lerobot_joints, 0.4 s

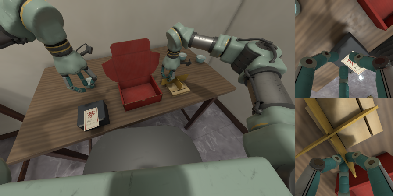R joints 93 31 -91 86 -124 111 64, 558 -172 72, 0 0 -100, -71 71 0, 0, tips 0 -5 146, 9 6 147, -6 4 146. L joints 105 48 -84 116 -118 126 -64, 420 225 182, 0 0 -100, 0 -100 0, 23, tips 0 20 147, 17 -10 146, -17 -10 146. Torso joints 265. Base. Camera 101 -6 492, 60 -5 -80, -9 -100 0
{"right_j1.pos": 92.9, "right_j2.pos": 31.4, "right_j3.pos": -90.8, "right_j4.pos": 85.9, "right_j5.pos": -123.7, "right_j6.pos": 110.5, "right_j7.pos": 63.8, "right_grip.pos": 0, "right_thumb_x.pos": 0.0, "right_thumb_y.pos": -5.4, "right_thumb_z.pos": 146.5, "right_index_x.pos": 8.5, "right_index_y.pos": 5.9, "right_index_z.pos": 147.0, "right_middle_x.pos": -5.8, "right_middle_y.pos": 3.7, "right_middle_z.pos": 145.9, "left_j1.pos": 104.6, "left_j2.pos": 48.4, "left_j3.pos": -83.5, "left_j4.pos": 116.4, "left_j5.pos": -117.9, "left_j6.pos": 125.7, "left_j7.pos": -64.1, "left_grip.pos": 16, "left_thumb_x.pos": 0.0, "left_thumb_y.pos": 19.6, "left_thumb_z.pos": 146.5, "left_index_x.pos": 17.0, "left_index_y.pos": -9.9, "left_index_z.pos": 146.4, "left_middle_x.pos": -17.1, "left_middle_y.pos": -9.9, "left_middle_z.pos": 146.4, "t1.pos": 264.8, "forward.pos": 0.0, "left.pos": 0.0, "turn_left.pos": 0.0}

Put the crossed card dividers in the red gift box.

{"right_j1.pos": 99.2, "right_j2.pos": 30.6, "right_j3.pos": -89.2, "right_j4.pos": 92.2, "right_j5.pos": -121.3, "right_j6.pos": 116.8, "right_j7.pos": 67.9, "right_grip.pos": 11, "right_thumb_x.pos": 0.0, "right_thumb_y.pos": 12.5, "right_thumb_z.pos": 135.6, "right_index_x.pos": -15.2, "right_index_y.pos": -9.0, "right_index_z.pos": 130.1, "right_middle_x.pos": 15.2, "right_middle_y.pos": -8.3, "right_middle_z.pos": 129.7, "left_j1.pos": 104.6, "left_j2.pos": 48.5, "left_j3.pos": -83.5, "left_j4.pos": 116.5, "left_j5.pos": -117.9, "left_j6.pos": 125.7, "left_j7.pos": -64.1, "left_grip.pos": 16, "left_thumb_x.pos": 0.0, "left_thumb_y.pos": 19.5, "left_thumb_z.pos": 146.6, "left_index_x.pos": 16.8, "left_index_y.pos": -9.6, "left_index_z.pos": 146.9, "left_middle_x.pos": -17.1, "left_middle_y.pos": -10.4, "left_middle_z.pos": 146.8, "t1.pos": 264.8, "forward.pos": 0.0, "left.pos": 0.0, "turn_left.pos": 0.0}
